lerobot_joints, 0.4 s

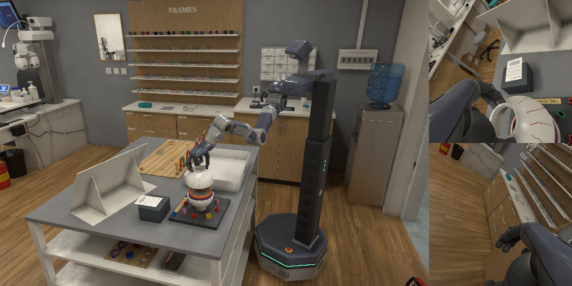R joints 77 76 -71 130 54 -85 50, 430 -271 1131, 15 -2 -99, 98 -10 15, 54, tips 15 12 125, 24 81 125, 6 81 126, -10 41 66, -21 39 60. L joints 97 69 -10 46 30 -83 -32, 128 830 1083, 0 0 -100, -58 -81 1, 53, tips 15 -12 124, 24 -79 125, 7 -80 125, -10 -42 56, -22 -42 51. Torso joints 658. Base. Camera -698 1683 1688, 60 -70 -38, -76 -65 -2
{"right_j1.pos": 77.5, "right_j2.pos": 75.8, "right_j3.pos": -70.9, "right_j4.pos": 130.1, "right_j5.pos": 54.0, "right_j6.pos": -85.1, "right_j7.pos": 49.8, "right_grip.pos": 56, "right_thumb_x.pos": 14.6, "right_thumb_y.pos": 12.4, "right_thumb_z.pos": 124.7, "right_index_x.pos": 23.9, "right_index_y.pos": 80.8, "right_index_z.pos": 125.4, "right_middle_x.pos": 6.4, "right_middle_y.pos": 81.4, "right_middle_z.pos": 125.6, "right_ring_x.pos": -9.7, "right_ring_y.pos": 40.5, "right_ring_z.pos": 66.5, "right_little_x.pos": -21.0, "right_little_y.pos": 38.7, "right_little_z.pos": 59.9, "left_j1.pos": 97.1, "left_j2.pos": 68.6, "left_j3.pos": -9.9, "left_j4.pos": 46.2, "left_j5.pos": 30.1, "left_j6.pos": -83.1, "left_j7.pos": -31.5, "left_grip.pos": 55, "left_thumb_x.pos": 15.2, "left_thumb_y.pos": -12.2, "left_thumb_z.pos": 124.3, "left_index_x.pos": 24.0, "left_index_y.pos": -79.4, "left_index_z.pos": 125.2, "left_middle_x.pos": 6.6, "left_middle_y.pos": -80.3, "left_middle_z.pos": 125.0, "left_ring_x.pos": -10.0, "left_ring_y.pos": -42.5, "left_ring_z.pos": 56.2, "left_little_x.pos": -21.7, "left_little_y.pos": -41.8, "left_little_z.pos": 51.2, "t1.pos": 658.4, "forward.pos": 0.0, "left.pos": 0.0, "turn_left.pos": 0.0}

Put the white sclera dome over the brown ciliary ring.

{"right_j1.pos": 77.5, "right_j2.pos": 75.7, "right_j3.pos": -71.0, "right_j4.pos": 130.1, "right_j5.pos": 54.0, "right_j6.pos": -85.1, "right_j7.pos": 49.7, "right_grip.pos": 56, "right_thumb_x.pos": 14.6, "right_thumb_y.pos": 12.2, "right_thumb_z.pos": 124.7, "right_index_x.pos": 23.9, "right_index_y.pos": 80.4, "right_index_z.pos": 125.3, "right_middle_x.pos": 6.4, "right_middle_y.pos": 81.9, "right_middle_z.pos": 125.5, "right_ring_x.pos": -9.7, "right_ring_y.pos": 40.6, "right_ring_z.pos": 66.4, "right_little_x.pos": -20.8, "right_little_y.pos": 38.7, "right_little_z.pos": 59.9, "left_j1.pos": 97.0, "left_j2.pos": 64.1, "left_j3.pos": -9.7, "left_j4.pos": 46.0, "left_j5.pos": 29.6, "left_j6.pos": -78.6, "left_j7.pos": -33.6, "left_grip.pos": 39, "left_thumb_x.pos": 16.1, "left_thumb_y.pos": -31.4, "left_thumb_z.pos": 121.5, "left_index_x.pos": 22.8, "left_index_y.pos": -68.7, "left_index_z.pos": 123.5, "left_middle_x.pos": 6.4, "left_middle_y.pos": -71.1, "left_middle_z.pos": 123.2, "left_ring_x.pos": -10.4, "left_ring_y.pos": -42.0, "left_ring_z.pos": 56.7, "left_little_x.pos": -21.0, "left_little_y.pos": -41.0, "left_little_z.pos": 52.0, "t1.pos": 658.5, "forward.pos": 0.0, "left.pos": 0.0, "turn_left.pos": 0.0}
